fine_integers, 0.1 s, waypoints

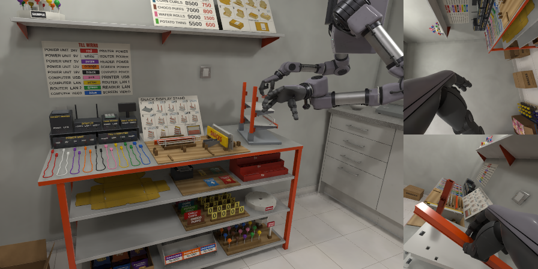R 418 -353 307, 9 18 -98, 93 34 15, 13, tips 15 33 124, 22 62 125, 5 62 125, -12 43 56, -28 40 50. L 235 435 354, 5 86 -51, -98 -6 -21, 96, tips 15 12 123, 26 -105 124, 5 -106 125, -16 -106 122, -40 -102 103. Base. Camera 137 1430 555, 36 -88 -29, -92 -39 2
41769,-35304,30731,-17572,-25574,-3142,1319,1493,3349,12394,2176,6175,12514,500,6161,12524,-1174,4252,5580,-2779,4032,5037,23482,43539,35381,-16943,14057,7344,9600,1505,1199,12309,2592,-10544,12443,500,-10621,12530,-1612,-10633,12168,-3973,-10203,10318,0,0,0

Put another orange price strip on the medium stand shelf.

39898,-37026,27358,-16705,-26915,-2282,11,1554,4023,12238,2178,5851,12429,500,5851,12378,-1159,4214,5613,-2737,3958,5089,23501,43545,35477,-16967,14110,7286,9600,1503,1196,12309,2592,-10541,12444,500,-10617,12530,-1612,-10633,12168,-3972,-10202,10319,-4,28,6
